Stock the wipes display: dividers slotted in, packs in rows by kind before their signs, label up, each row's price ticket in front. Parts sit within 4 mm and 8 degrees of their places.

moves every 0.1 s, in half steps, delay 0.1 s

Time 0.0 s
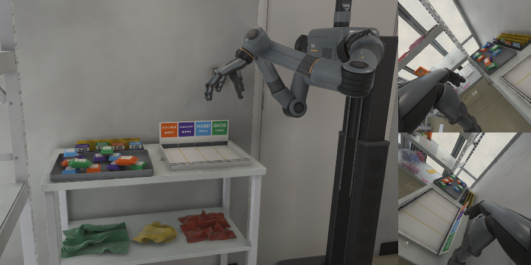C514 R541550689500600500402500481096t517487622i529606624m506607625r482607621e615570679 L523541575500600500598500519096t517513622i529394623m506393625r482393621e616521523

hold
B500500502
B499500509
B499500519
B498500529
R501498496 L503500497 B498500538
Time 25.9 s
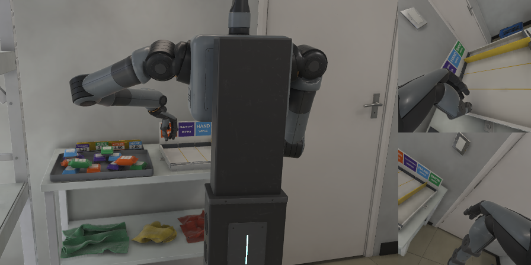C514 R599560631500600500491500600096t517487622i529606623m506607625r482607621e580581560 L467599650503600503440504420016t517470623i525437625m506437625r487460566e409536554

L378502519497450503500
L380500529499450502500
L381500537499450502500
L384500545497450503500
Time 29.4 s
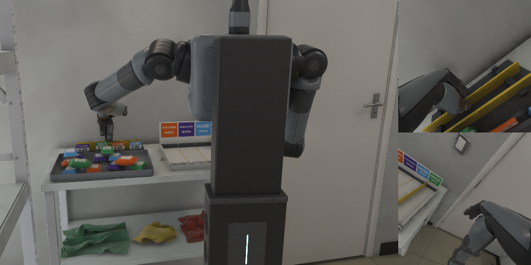C514 R599560631500600500491500600096t517487622i529606623m506607625r482607621e580581559 L398612677500600500524500403002t516464624i524446625m506446625r487460566e417543566

Lt502486495i500504498m500504496r500499498
L500502500t503478491i499508496m500508494r500500497
Lt503478490i499510495m500510494
L500490500t503479491i499512495m500512494r500500497
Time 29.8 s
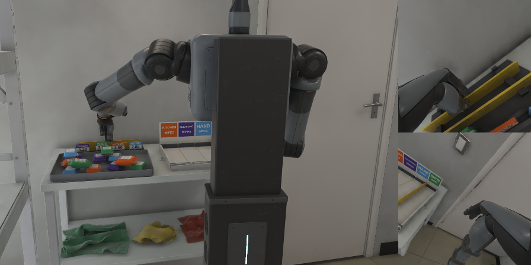C514 R599560631500600500491500600096t517487622i529606623m506607625r482607621e580581559 L398613677500600500524500403000t517461623i524446624m506446624r487460564e417543567

L500472500r500500497
L507450492500504500500e476474482
L521432479500508500500r500500497e462462467
L544434456500520500500e456460444
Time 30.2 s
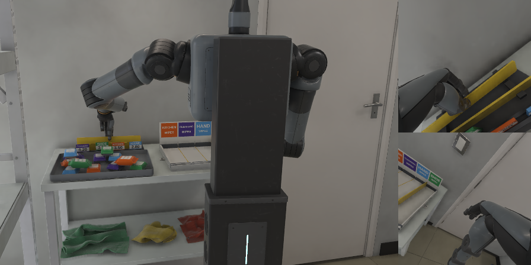C514 R599560631500600500491500600096t517487622i529606623m506607625r482607621e580581559 L399605676500600500522500402000t517461623i524446624m506447624r487460561e415540565

L570456431498536499500
L587480411498552499500m500510495r500499498
L594494407498560499500
L598500410498564499500
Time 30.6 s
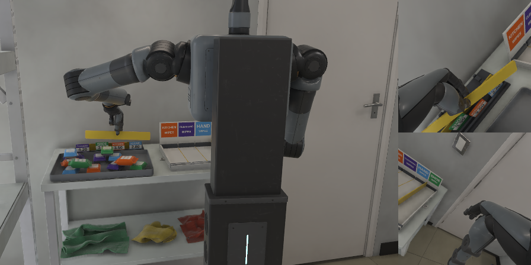C514 R599560631500600500491500600096t517487622i529606623m506607625r482607621e580581560 L414597660499600500492500400000t517461623i524446624m506447624r487459558e406531550

L602500419498566499500r500499499
L610500428497566497500
L618500443497566497500
L623500461500566497500
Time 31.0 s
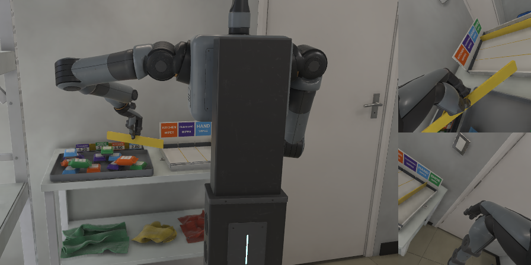C514 R599560631500600500491500600096t517487622i529606623m506607625r482607621e580581560 L436597643499600500448499415000t517461623i524446624m506447624r487458557e402522541

L629500479500566497500
L630500496498566499500
L631498513498566499500
L629500524498558499500
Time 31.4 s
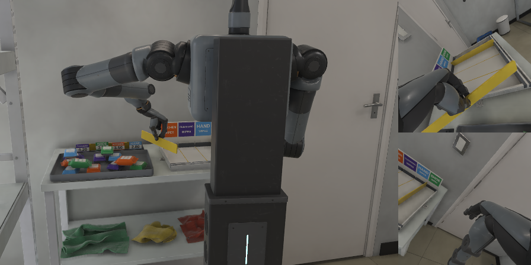C514 R599560631500600500491500600096t517487622i529606623m506607625r482607621e580581560 L463597640499600500414499449000t517461623i524446624m506447624r487458557e405528548

L628500529500544497500e552542593
L626498529501528498500
L623498529500514500500
L610506526
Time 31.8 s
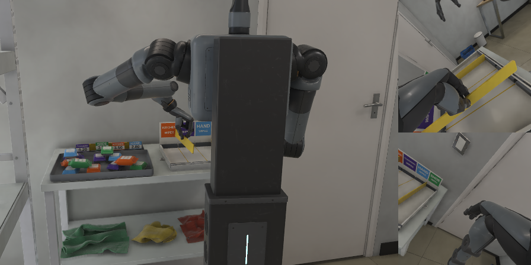C514 R599560631500600500491500600096t517487622i529606623m506607625r482607621e580581559 L491597646500600500403500477000t517461623i524446624m506447624r487458557e416538567

L588518520
L559528514
L530530508
L509522502
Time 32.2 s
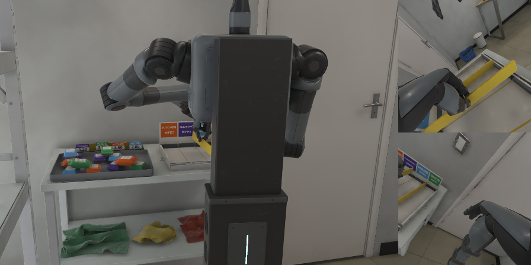C514 R600560631500600500491500600096t517487622i529606623m506607625r482607621e580581559 L508601650500600499403499478000t517461623i524446624m506447624r487458557e427544578

L501510498
hold
hold
hold
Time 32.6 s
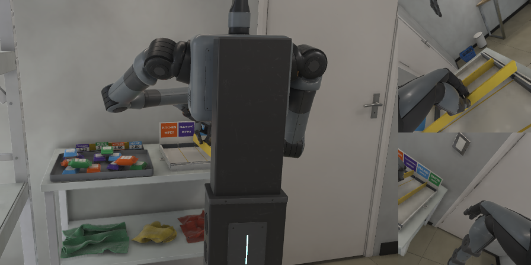C514 R599560631500600500491500600096t517487622i529606623m506607625r482607621e580581560 L509603650500600499403500477000t517461623i524446624m506447624r487458557e429546578

hold
hold
L496502507502504491500
L495504515503508484500
L497506513503508487500
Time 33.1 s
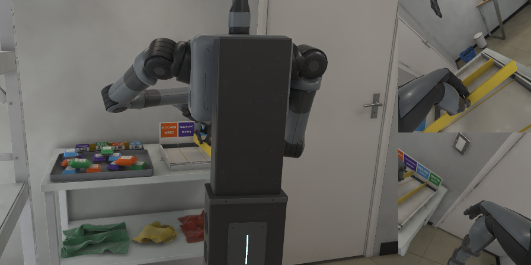C514 R599560631500600500491500600096t517487622i529606623m506607625r482607621e580581560 L508604651504600500402504479000t517461623i524446624m506447624r487458557e429547578

L497508510
L499514504
L502516501
L499520502
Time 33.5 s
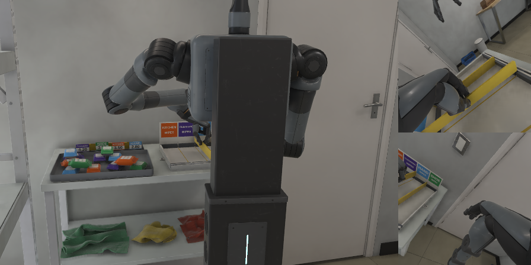C514 R599560631500600500491500600096t517487622i529606623m506607625r482607621e580581560 L508606652508600501402508482000t517461623i524446624m506447624r487458557e429547578

L499522502
L497522503t502480492r500499499
L497520503
L500512500
